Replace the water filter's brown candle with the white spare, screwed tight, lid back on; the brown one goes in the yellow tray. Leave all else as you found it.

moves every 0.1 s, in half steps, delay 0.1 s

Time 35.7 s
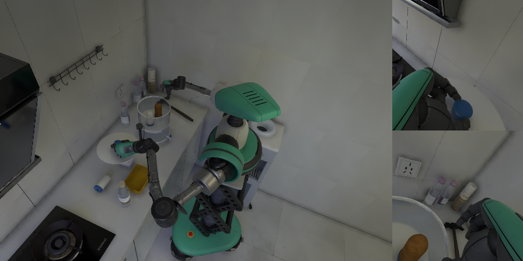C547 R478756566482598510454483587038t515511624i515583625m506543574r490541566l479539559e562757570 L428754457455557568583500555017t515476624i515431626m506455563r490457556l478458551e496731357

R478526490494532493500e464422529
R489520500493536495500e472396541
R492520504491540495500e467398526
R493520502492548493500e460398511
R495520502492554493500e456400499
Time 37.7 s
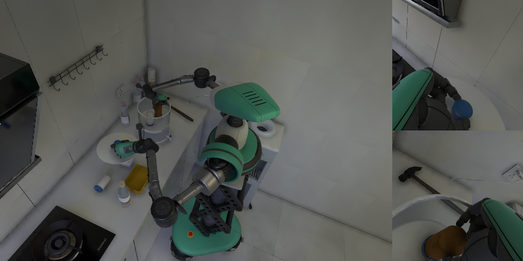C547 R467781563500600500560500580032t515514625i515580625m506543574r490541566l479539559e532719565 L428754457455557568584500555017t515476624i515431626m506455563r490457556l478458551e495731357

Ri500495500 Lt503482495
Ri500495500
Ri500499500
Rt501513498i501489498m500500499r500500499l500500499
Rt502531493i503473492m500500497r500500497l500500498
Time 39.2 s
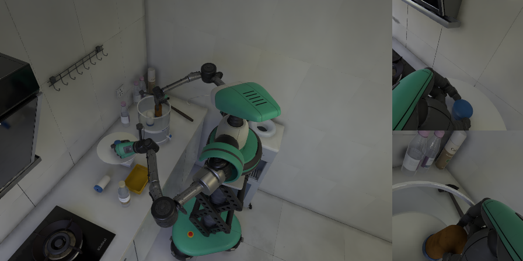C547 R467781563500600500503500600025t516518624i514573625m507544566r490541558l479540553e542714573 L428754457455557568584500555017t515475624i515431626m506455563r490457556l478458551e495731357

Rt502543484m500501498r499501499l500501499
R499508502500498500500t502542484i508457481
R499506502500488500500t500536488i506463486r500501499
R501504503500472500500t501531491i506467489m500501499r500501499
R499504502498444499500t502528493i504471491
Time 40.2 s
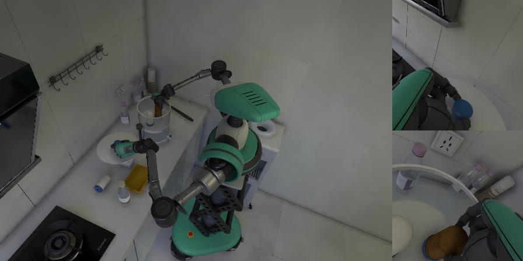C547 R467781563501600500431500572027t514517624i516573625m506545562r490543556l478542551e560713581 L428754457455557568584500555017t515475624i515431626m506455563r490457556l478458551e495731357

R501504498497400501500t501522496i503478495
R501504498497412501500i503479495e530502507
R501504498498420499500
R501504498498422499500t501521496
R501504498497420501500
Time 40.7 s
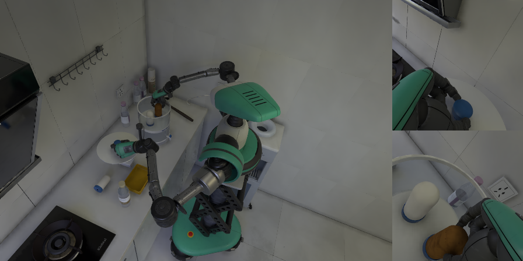C547 R466781563501600500400501495027t515517624i514573625m506545562r490543556l478542551e571715583 L428754457455557568584500555017t515475624i515431626m506455563r490457556l478458551e496730357

R501504498499416502500
R501504498500408500500e459534491
R501504498498402499500
R501504498496396499500
R501504498498394499500
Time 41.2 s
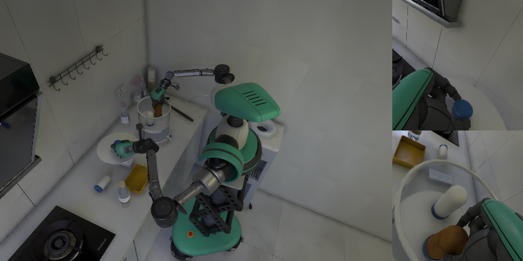C547 R466781563500600501434501425027t515517624i515573625m506545562r490543556l478542551e562721582 L428754457455557568584500555017t515475624i515431626m506455563r490457556l478458551e495731357

R503504499498394499500
R503504499498394499500e399504439
R503504499498392499500
R503504499500392500500e401496421
R502504501500394500500
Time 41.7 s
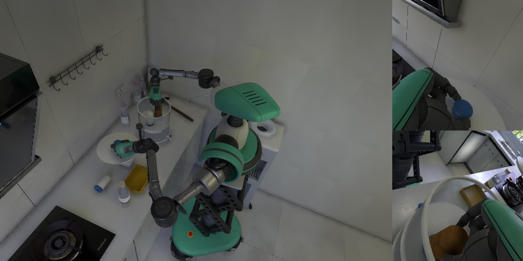C547 R466781562500600500525500403027t515517624i515573625m506545562r490543556l478542551e537724568 L428754457455557568583500555017t515475624i515431626m506455563r490457556l478458551e495731357

R502502501501402498500
R502500501501426498500e458492451
R502498501501452498500
hold
R502498501500494500500
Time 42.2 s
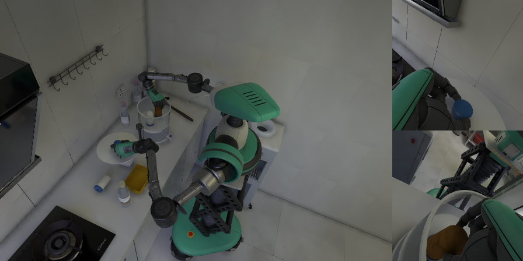C547 R467781562500600499584500446027t515517624i515573625m506545562r490543556l478542551e523722554 L428754457455557568584500555017t515475624i515431626m506455563r490457556l478458551e495731357

R500498500500498500500 Lt501483496i502518495
hold
Rt500520496
Rt500513498i502486497
Rt500503500i501497500
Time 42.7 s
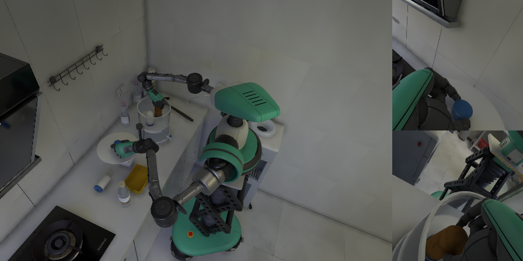C547 R467781562500600500586500449027t515517624i515573625m506545562r490543556l478542551e522722554 L428754457455557568584500555017t515476624i514431625m506455563r490457556l478458551e495731357

Rt500499500i500501500
Rt500499500i500501500
R502500501t500498500i500501500
Rt500498500i500502500
Rt500494500i500507500m500499503r500499502l500499501
Rt500495500i500507500m500499506r500497503l500500503
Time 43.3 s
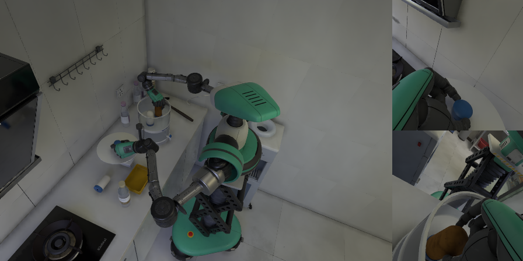C547 R467781562500600500586500449032t515514624i515577625m506545562r490543556l478542551e522722554 L428754457455557568584500555017t515476624i514431625m506455563r490457556l478458551e495731357

Rt500497500r500498506l500499503
Rm500500506r500499504l501498506
R500494500500506500500m500500505r500500503
R499474502500520500500m500499505r500500502l500500503e504482506
R499462502500542500500r500500502l500500502
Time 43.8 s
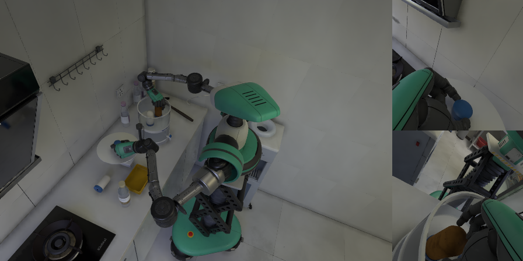C547 R467781562500600500585500448039t515510624i515583625m506544571r490540562l479539557e522722554 L428754457455557568584500555017t515476624i514431625m506455563r490457556l478458551e495731357

R499474502500572500500r500500502
R502494501500598500500r500500502
R503500503500610500500r500500502e588492585
R504498501500612500500r500500502
R503498499500612500500
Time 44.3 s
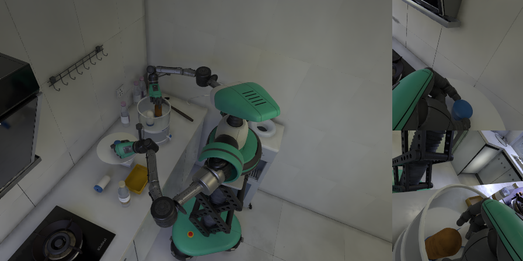C547 R467776563501600501521501402038t515510624i515583625m506543574r490540565l478539559e535718567 L428754457455557568584500555017t515476624i514431625m506455563r490457556l478458551e496731357

R501498498499612502500e614490561
R501498498499612502500
R501498498499608502500
R501498498499600502500e581484523
R501500498499592502500
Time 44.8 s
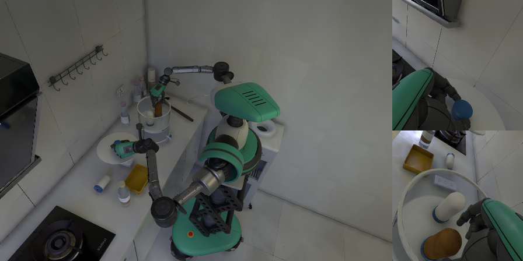C547 R467776563501600500428501430038t515510624i515583625m506543574r490540566l478539559e562716582 L428754457455557568584500555017t515476624i514431625m506455563r490457556l478458551e495731357

R501500498502586501500
R501502498500582500500
R499500497500580500500
R501500498500584500500e499504502
R500498500502588501500
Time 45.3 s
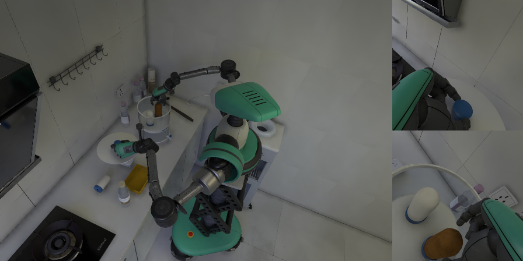C547 R467776562501600499400501500038t515510624i515583625m506543574r490540566l478539559e572712583 L428754457455557568584500555017t515476624i514431625m506455563r490457556l478458551e496730357

R499498502502594501500
R497498501502602501500
R497500501501610498500e419480477
R499500502501612498500
R499498502503612497500
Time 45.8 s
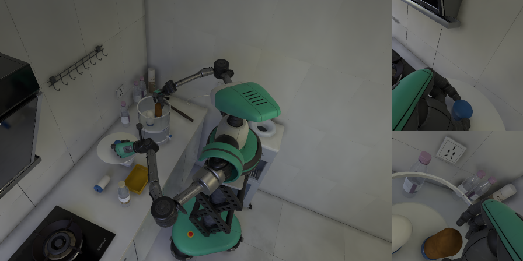C547 R467776563500600499440501580038t515510624i515583625m506543574r490540566l478539559e561711581 L428754457455557568584500555017t515476624i514431625m506455563r490457556l478458551e495731357

R500498500501612496500e403496452
R503500499501614496500
R503500499501612496500
R501510496501598498500e433506450
R501530496501572498500e449506458
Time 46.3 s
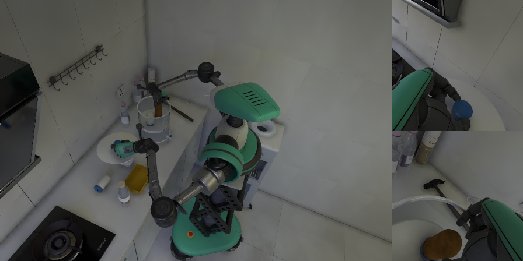C547 R467776563500600500537500593038t515510624i515583625m506543574r490540566l478539559e538712569 L428754457455557568584500555017t515476624i514431625m506455563r490457556l478458551e495731357

R503534499501542498500e471510474
R504522501499518497500e489510490
Re500506500
hold
hold
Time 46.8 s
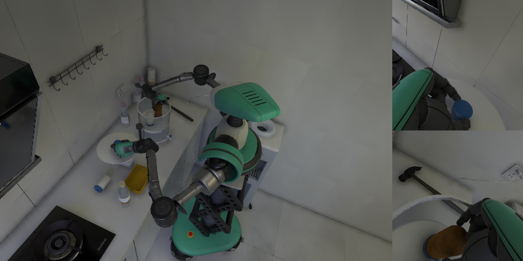C547 R467781563500600500561500580038t515510624i515583625m506543574r490540566l478539559e531713563 L428754457455557568584500555017t515476624i514431625m506455563r490457556l478458551e495731357

hold
hold
Rt500502500i500498500 Lt500483495
Rt500505500i500495500
hold
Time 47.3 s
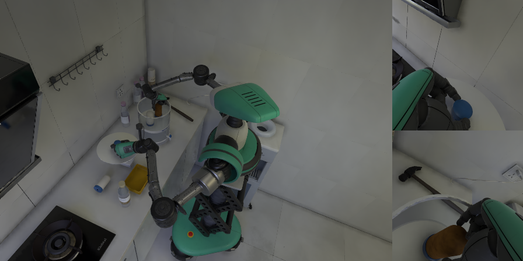C547 R467781563501600500560500580037t515511624i515582625m506543574r490540566l478539559e531714564 L428754457455557568584500555017t514476624i514431625m506455563r490457556l478458551e495731357

Rt500504500i500495500
Rt500504500i500495500
Ri500495500 Lt503483496i503518495
Rt500504500i500499500
Rt500502500i500497500
